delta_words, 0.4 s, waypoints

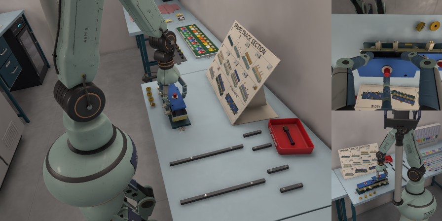R -51 576 784, 1 100 0, 30 0 95, 74, tips 0 -42 147, 37 24 146, -42 24 150. Base. Camera 677, -8 63 77, 99 13 0

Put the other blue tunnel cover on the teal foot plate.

R left 1 down 2 tipright 1 close 15t500506499i490500498m517491498 B500500500
